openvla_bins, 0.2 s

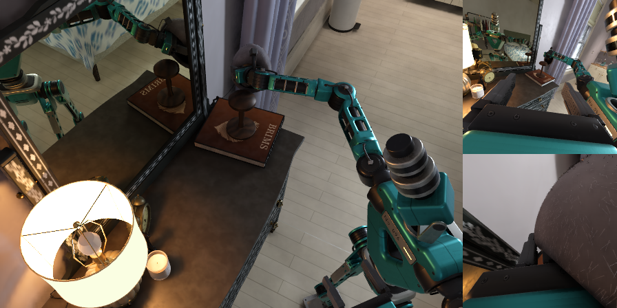R 17 -347 1574, -43 -38 82, 90 -27 35, 15. L 268 280 899, -36 -70 61, 93 -30 21, 94. Camera 1326, 1 -60 -80

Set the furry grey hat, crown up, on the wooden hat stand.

127 135 134 128 128 128 27 128 128 128 128 128 128 255
